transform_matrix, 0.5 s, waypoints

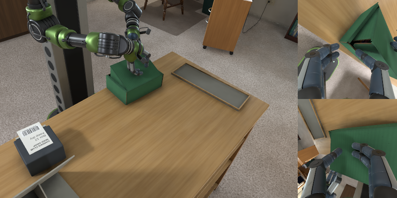R 470 11 123, 8 45 -89, -11 -88 -45, 23, tips 0 -22 146, 12 19 146, -12 18 146. L 359 102 81, 48 -15 -86, 47 -79 39, 39, tips 0 29 145, 12 -28 147, -12 -27 146. Base. Camera 1033 -637 746, -45 58 -68, 73 68 9
right matrix: 0.990 -0.111 0.084 0.470 -0.137 -0.884 0.447 0.011 0.025 -0.454 -0.891 0.123; gripper: 0.023; thumb: 0.000 -0.022 0.146; index: 0.012 0.019 0.146; middle: -0.012 0.018 0.146
left matrix: 0.742 0.468 0.480 0.359 0.593 -0.792 -0.146 0.102 0.312 0.393 -0.865 0.081; gripper: 0.039; thumb: 0.000 0.029 0.145; index: 0.012 -0.028 0.147; middle: -0.012 -0.027 0.146
base: 0.000 0.000 0.000

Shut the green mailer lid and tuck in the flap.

right matrix: 0.990 -0.110 0.083 0.462 -0.136 -0.884 0.447 0.011 0.024 -0.454 -0.891 0.108; gripper: 0.029; index: 0.012 0.020 0.146; middle: -0.012 0.029 0.149
left matrix: 0.741 0.468 0.481 0.321 0.594 -0.791 -0.145 0.126 0.313 0.393 -0.865 0.115; gripper: 0.041; thumb: 0.000 0.030 0.145; middle: -0.012 -0.028 0.146
